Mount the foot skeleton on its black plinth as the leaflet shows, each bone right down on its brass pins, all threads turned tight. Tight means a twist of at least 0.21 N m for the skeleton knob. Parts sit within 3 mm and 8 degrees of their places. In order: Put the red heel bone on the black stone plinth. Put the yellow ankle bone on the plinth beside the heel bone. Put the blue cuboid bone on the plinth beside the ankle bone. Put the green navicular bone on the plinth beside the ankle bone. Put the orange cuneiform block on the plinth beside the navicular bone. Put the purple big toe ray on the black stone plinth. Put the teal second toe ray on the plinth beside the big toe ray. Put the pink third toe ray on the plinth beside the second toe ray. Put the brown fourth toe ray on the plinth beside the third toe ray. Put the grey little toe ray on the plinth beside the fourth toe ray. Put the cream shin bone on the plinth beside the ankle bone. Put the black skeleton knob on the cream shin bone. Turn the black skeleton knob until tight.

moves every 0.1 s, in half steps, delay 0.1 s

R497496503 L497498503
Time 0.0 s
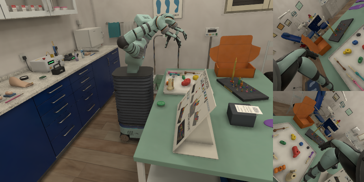C526 R563563562500600500598500481081t513490603i518589604m503590605e472547554 L595565640500600500402500519081t513510603i518411604m503410605e570522720

B498495496
B494483486
B489470475
R489502485 L489494485 B486464470
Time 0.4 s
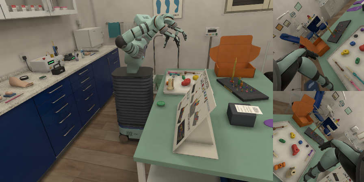C526 R558562558499600499598500479081t513490603i518589604m503590605e468547551 L593565634499600500402499522081t513510603i518411604m503410605e569522715

B487466472
B491476481
hold
hold
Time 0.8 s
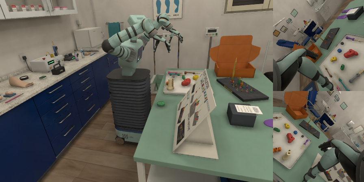C526 R538564537501600501596500472081t513490603i518589604m503590605e450547541 L578565610501600502404500528081t513510603i518411604m503410605e563522696

hold
hold
hold
hold
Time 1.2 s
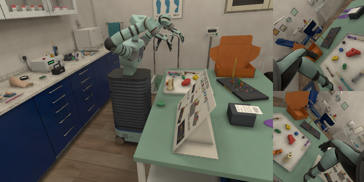C526 R542563542500600500596500472081t513490603i518589604m503590605e451547540 L582565615499600500404499528081t513510603i518411604m503410605e564522696

hold
hold
hold
hold
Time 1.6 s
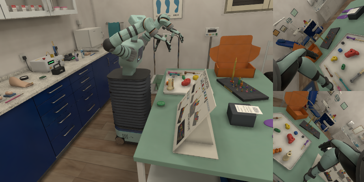C526 R541563540500600500596500472081t513490603i518589604m503590605e450547540 L581565613500600501404500528081t513510603i518411604m503410605e563522696

L504500491498502502500
L510506476494506501500t500498501i500502501m500503500
L518528465489510502500t500492501i500508501m500508500
L525550463487512503500t500489501i500511501m500512500
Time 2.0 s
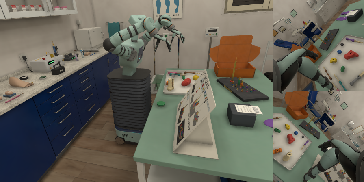C526 R541563540500600500596500472081t513490603i518589604m503590605e450547541 L583566610499600497405500531081t513509604i518412605m503412605e565524695

L532566460487512505500t500487500i500512500m500512500
L533576456484514507500t500495500i500502500m500501500
L529580455484514507500t500482500i500510501m500505500
L527580455485514505500t500497500i500501500m500501500
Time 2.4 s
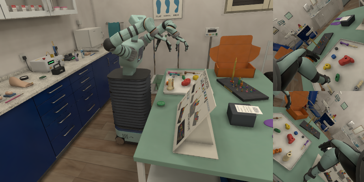C526 R541563540500600500596500472081t513490603i518589604m503590605e450547541 L591584598493599487409499542058t513494605i518425606m503422605e575539689

L527582455482514506500t501485499i500509500m500506500
L524584456482516506500t500506500i500499499m500502500
L526584459484516507500
L524582458484514509500
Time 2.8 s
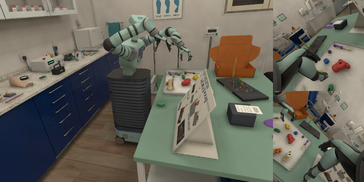C526 R541563540500600500596500472081t513490603i518589604m503590605e450547541 L596603587485596477415499552051t513491605i518428605m503427605e580556685

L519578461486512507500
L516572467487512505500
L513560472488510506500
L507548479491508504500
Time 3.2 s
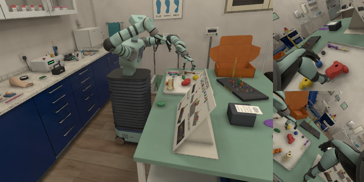C526 R541563540500600500596500472081t513490603i518589604m503590605e450547541 L600618580478593471419499559055t513495605i518427605m503427605e581569681

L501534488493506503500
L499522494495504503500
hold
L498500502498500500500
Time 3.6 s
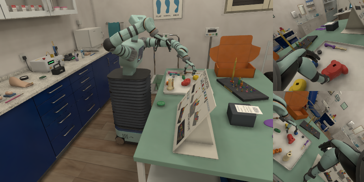C526 R541563540500600500596500472081t513490603i518589604m503590605e450547541 L600625576474591469422499562055t513495605i518427605m503427605e581577679

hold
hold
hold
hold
